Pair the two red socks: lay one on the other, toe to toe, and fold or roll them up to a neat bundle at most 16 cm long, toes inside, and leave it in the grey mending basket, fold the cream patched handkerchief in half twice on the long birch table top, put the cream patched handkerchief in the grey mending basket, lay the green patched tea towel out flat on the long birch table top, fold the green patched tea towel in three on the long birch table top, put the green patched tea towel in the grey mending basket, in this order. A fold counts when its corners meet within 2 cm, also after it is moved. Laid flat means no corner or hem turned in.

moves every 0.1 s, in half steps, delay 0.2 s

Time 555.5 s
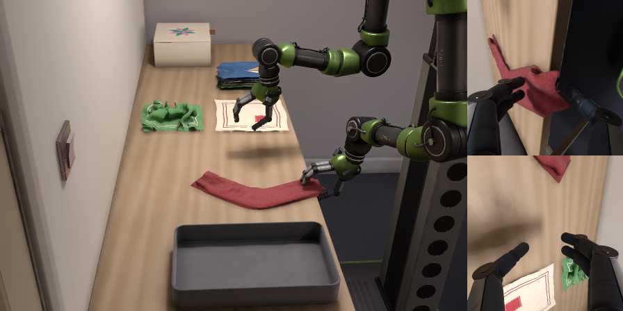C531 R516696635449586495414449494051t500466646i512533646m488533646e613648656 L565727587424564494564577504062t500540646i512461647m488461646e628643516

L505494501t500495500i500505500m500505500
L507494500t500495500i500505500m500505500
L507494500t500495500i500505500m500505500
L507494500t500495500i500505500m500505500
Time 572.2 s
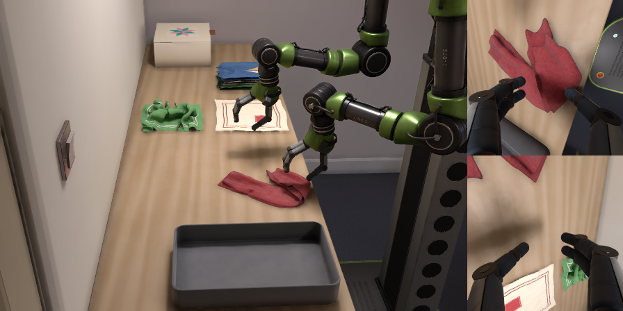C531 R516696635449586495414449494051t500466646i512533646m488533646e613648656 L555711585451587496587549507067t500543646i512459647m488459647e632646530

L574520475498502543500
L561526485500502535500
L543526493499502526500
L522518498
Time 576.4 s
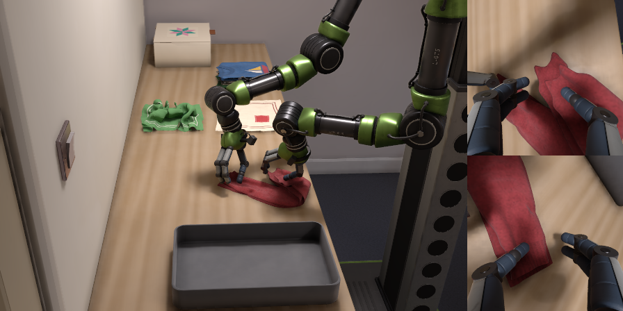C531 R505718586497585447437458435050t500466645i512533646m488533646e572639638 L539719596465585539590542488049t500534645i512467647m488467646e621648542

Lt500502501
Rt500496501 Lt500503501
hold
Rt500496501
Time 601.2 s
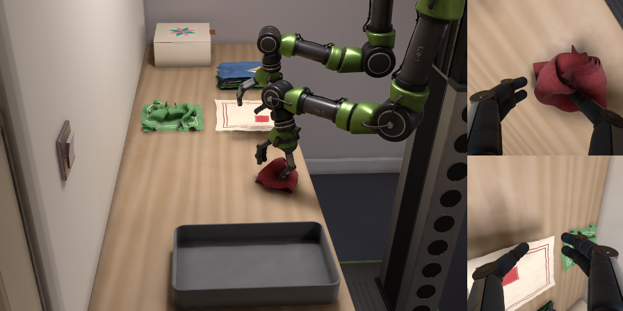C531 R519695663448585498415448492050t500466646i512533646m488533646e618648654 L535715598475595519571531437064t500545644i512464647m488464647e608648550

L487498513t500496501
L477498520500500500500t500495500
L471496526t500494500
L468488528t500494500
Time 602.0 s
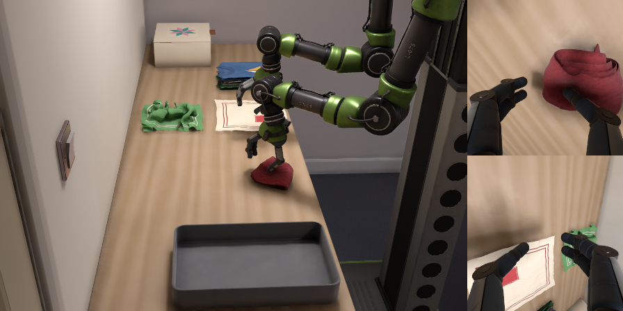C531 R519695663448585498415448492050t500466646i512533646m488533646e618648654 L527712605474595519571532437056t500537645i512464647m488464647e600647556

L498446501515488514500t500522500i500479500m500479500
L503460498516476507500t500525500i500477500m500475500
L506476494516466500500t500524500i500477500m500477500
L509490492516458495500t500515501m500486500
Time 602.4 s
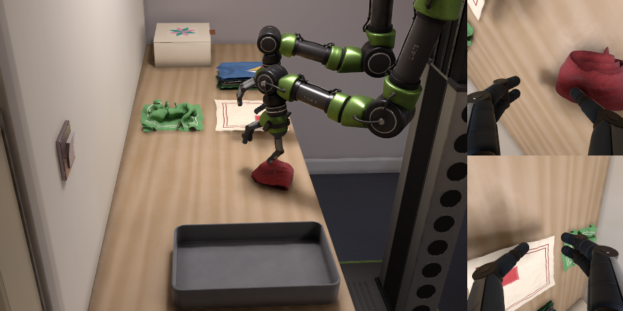C531 R519695663448585498415448492050t500466646i512533646m488533646e618648654 L525703606465590526570543443086t500553646i512449647m488449647e603647553

L511494491517456493500t500509500i500489500m500489499
L513496490515456491500t500505499i500494499
L511496491518456492500t500503499
L510496489518454492500
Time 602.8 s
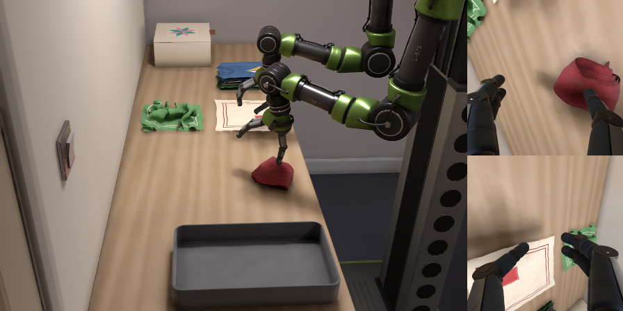C531 R519695663448585498415448492050t500466646i512533646m488533646e618648654 L527701605462589525582545465126t500573646i512428647m488428647e606648551

L511496491518454492500t500501500i500499500
L511496491515454491500
L511496491515456491500
L511496491515456491500
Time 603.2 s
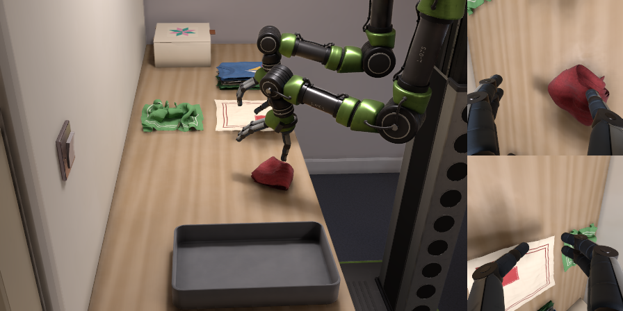C531 R519695663448585498415448492050t500466646i512533646m488533646e618648654 L528701604460588523590543493126t500575645i512426646m488426646e609648549

L513496490517456493500
L510496489517454493500
L511496491518454492500
L511496491518456492500
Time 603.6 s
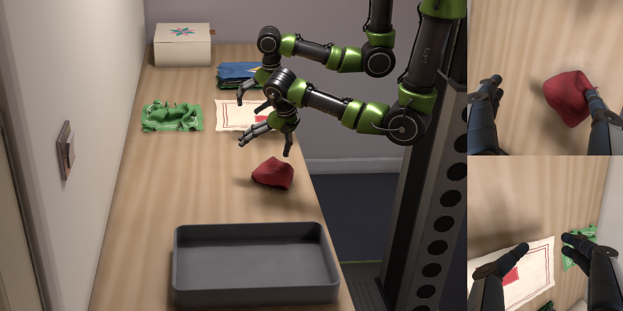C531 R519695663448585498415448492050t500466646i512533646m488533646e618648654 L530700602458589521590537521126t500575645i512426646m488426646e612648547

L511496491518456492500
L511496491517456493500
L511494491517456493500
L511496491515456491500
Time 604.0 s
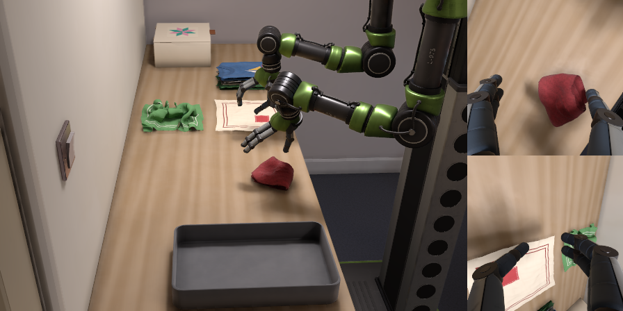C531 R519695663448585498415448492050t500466646i512533646m488533646e618648654 L531700600458589518583529548126t500575645i512426646m488426646e617649544

L510496489515454491500
L511496491517454493500
L511496491517454493500
L511494491517456493500
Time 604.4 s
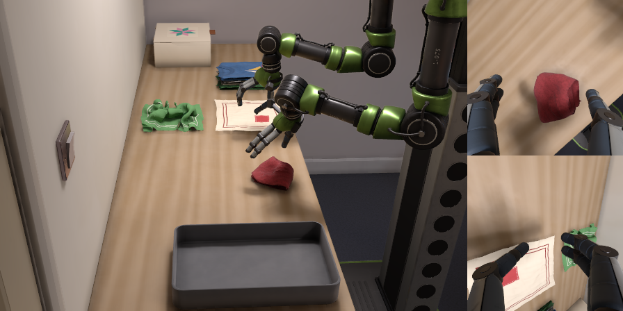C531 R519695663448585498415448492050t500466646i512533646m488533646e618648654 L533699599458590515568520570126t500575645i512426646m488426646e622648542

L511496491518456492500
L511496491518456492500
L511496491517456493500
L509496492513464495500
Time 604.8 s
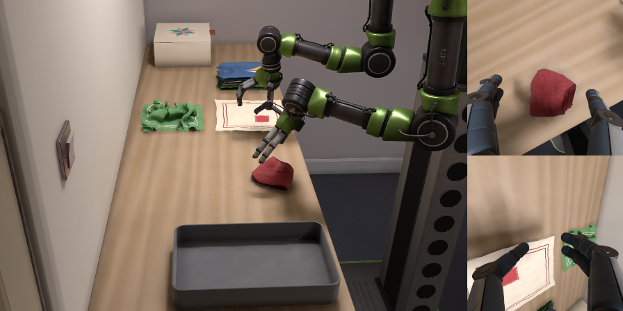C531 R519695663448585498415448492050t500466646i512533646m488533646e618648654 L534698597459590513548509587126t500575645i512426646m488426646e627648540

L509496495510474497500
L505496497506484499500
hold
L502500499
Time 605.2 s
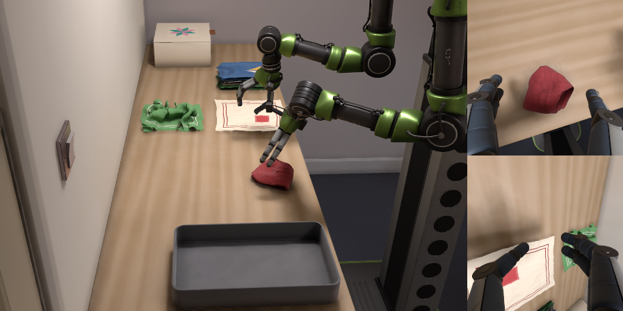C531 R519695663448585498415448492050t500466646i512533646m488533646e618648654 L535698596460591512529501596126t500575645i512426646m488426646e631647538

hold
hold
L502508503500506500500
L503520505500512500500
L503540510500522500500
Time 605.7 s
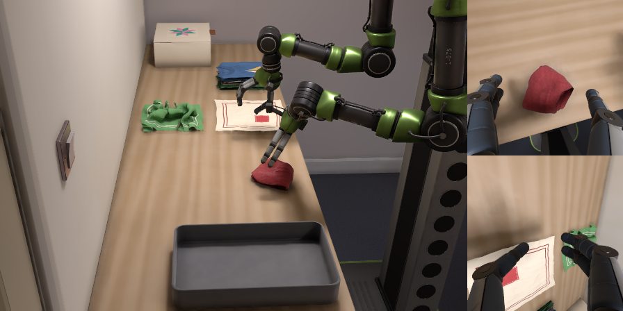C531 R519695663448585498415448492050t500466646i512533646m488533646e618648654 L535698596460591511527500596126t500575645i512426646m488426646e632647537

L505560513500526500500
L505580513500524500500
L505588509500518500500t500495500i500505500m500505500
L502582503t500488500i500512500m500512500
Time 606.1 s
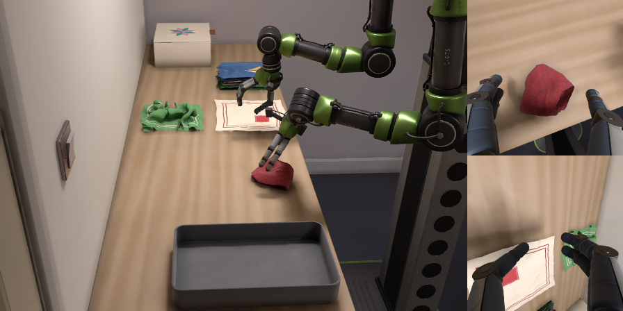C531 R519695663448585498415448492050t500466646i512533646m488533646e618648654 L536704598461591515537500593126t500575645i512426646m488426646e630647538

L503566501t500488500i500512500m500512500
L503544501t500489500i500511500m500511500
L503524501t500489500i500511500m500511500
Lt500489500i500512500m500511500
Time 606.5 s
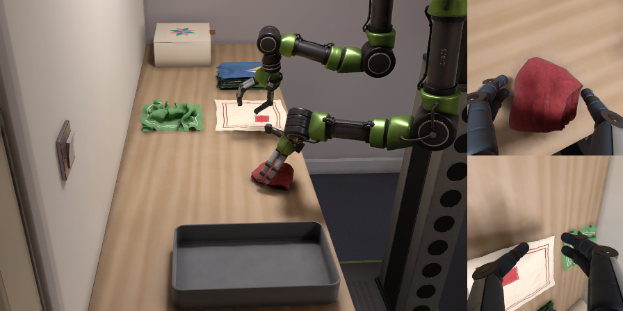C531 R519695663448585498415448492050t500466646i512533646m488533646e618648654 L536718599462591518544500590112t500565646i512436647m488436647e627648540

L502502499t500489500i500511500m500511500
Lt500489500i500511500m500511500
Lt500489500i500512500m500511500
Lt500489500i500512500m500512500
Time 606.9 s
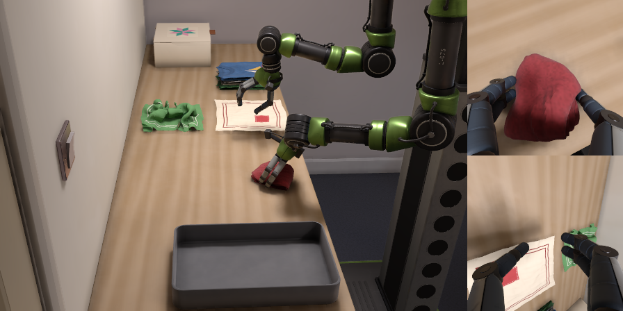C531 R519695663448585498415448492050t500466646i512533646m488533646e618648654 L536721599462591518544500590086t500552646i512449647m488449647e626648540

Lt500489500i500512500m500512500
Lt500488500i500512500m500512500
Lt500488500i500512500m500512500
Lt500495499i500504499m500504499
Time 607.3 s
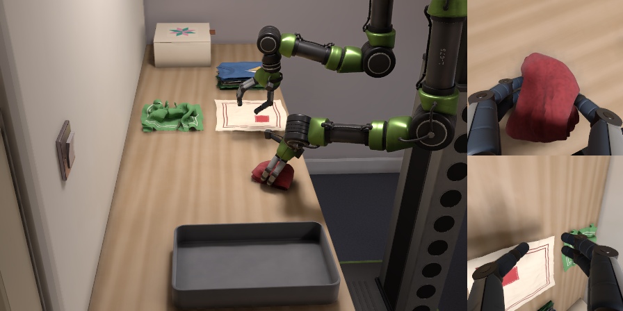C531 R519695663448585498415448492050t500466646i512533646m488533646e618648654 L536721599462591518544500590060t500540646i512463647m488462647e626648540

Lt500485496i500512497m500512497
Lt500476491i500519494m500519494
Lt500475490i500520494m500521494
Lt500483494i500515496m500515496
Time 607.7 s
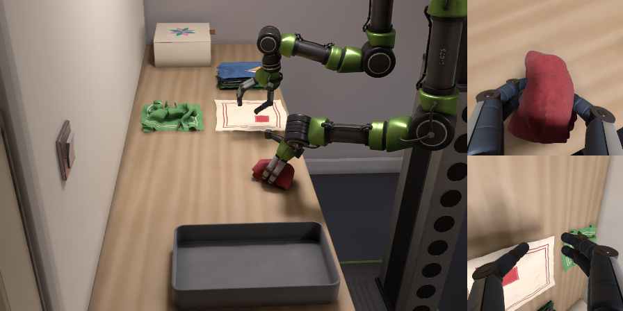C531 R519695663448585498415448492050t500466646i512533646m488533646e618648654 L536721599462591518544500590039t500528645i512473646m488471646e626648540

Lt500495500i500507500m500507500
Lt500500502i500503501m500502501
Lt500502502i500501501m500500501
Lt500502502i500501501m500500501
Lt500502502i500500501m500499501
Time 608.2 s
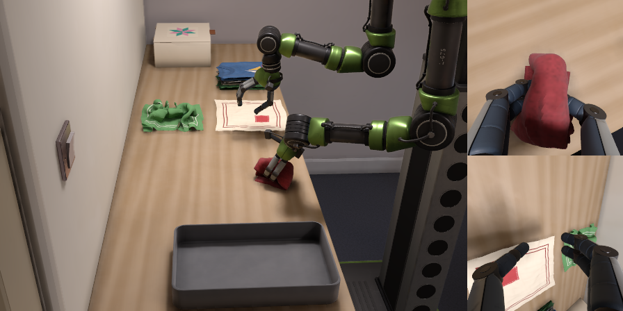C531 R519695663448585498415448492050t500466646i512533646m488533646e618648654 L536721599462591518544500590012t500514642i512485645m488485644e626648540

Lt500502502i500499501m500499501
Lm500499501
Lt500501501
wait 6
L503498501m500499500
L503490501t500501500
L502480499
L501464497i500499500
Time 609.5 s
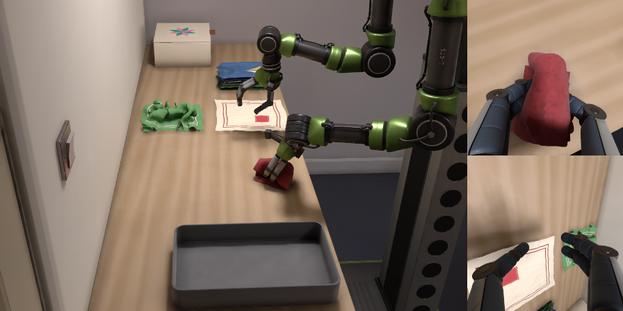C531 R519695663448585498415448492050t500466646i512533646m488533646e618648654 L536721599462591518544500590018t500519645i512484646m488482646e626648540

L500448496498498501500
L495434480498490501500
L488428460501482502500
L480424435501470502500t500499500
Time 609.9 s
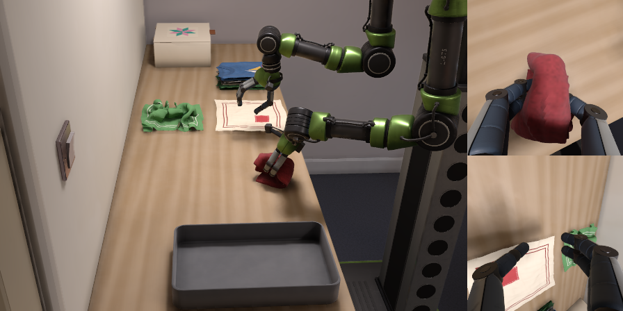C531 R519695663448585498415448492050t500466646i512533646m488533646e618648654 L536715598462591518543500590021t500520645i512483646m488481646e627648540

L472424414501462502500
L467428401499458503500
L464436391499458503500
L462450385499462503500
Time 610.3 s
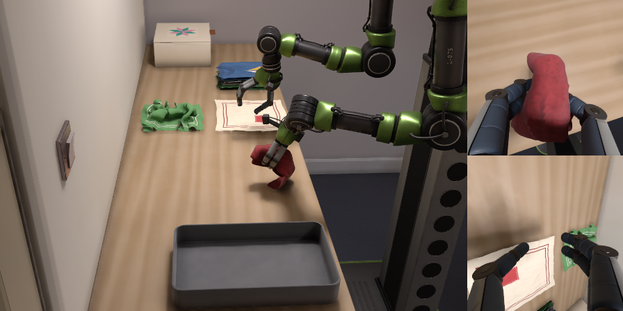C531 R519695663448585498415448492050t500466646i512533646m488533646e618648654 L532702587459590512527500596020t500520645i512482646m488481646e632647539

L459462380499466503500
L460474377499470503500
L459476376499472503500
L458478378499472503500
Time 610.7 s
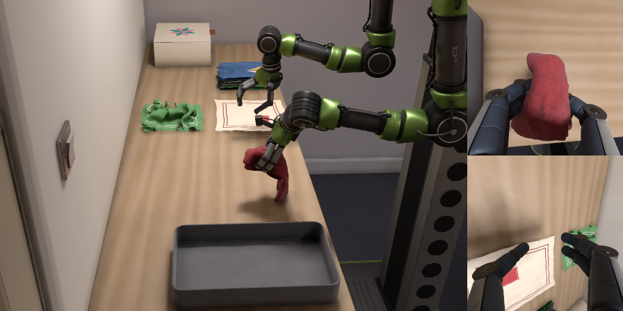C531 R519695663448585498415448492050t500466646i512533646m488533646e618648654 L525694567456590503505500600020t500519645i512482646m488481646e635647543

L461480383498474501500
L470486406498478501500
L478488432498484501500
L489494462
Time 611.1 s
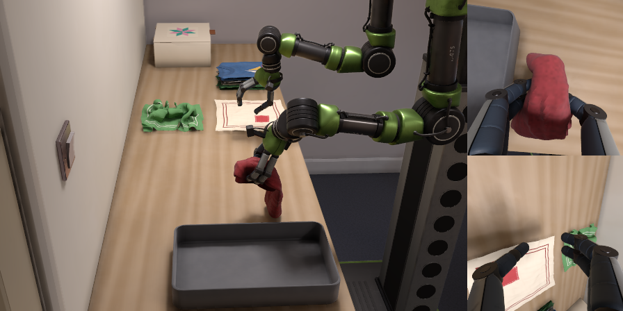C531 R519695663448585498415448492050t500466646i512533646m488533646e618648654 L518690547456589496490499599020t500519645i512482646m488481646e630647547

R503498501
hold
hold
hold
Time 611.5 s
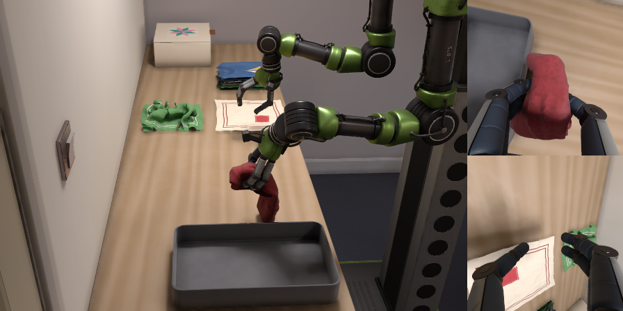C531 R519695663448585498415448492050t500466646i512533646m488533646e618648654 L516689540456589493484500599020t500519645i512482646m488481646e627648547

hold
hold
hold
hold
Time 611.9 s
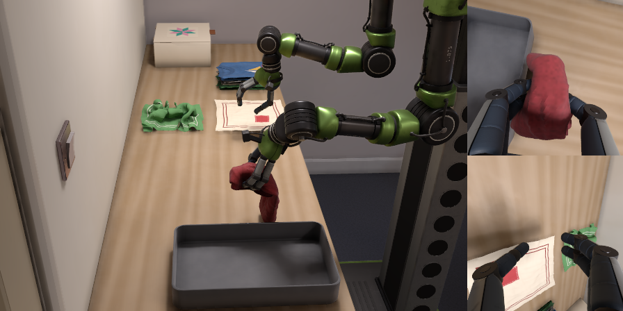C531 R519695663448585498415448492050t500466646i512533646m488533646e618648654 L516689540456589493484500599020t500519645i512482646m488481646e627648547

hold
hold
hold
hold
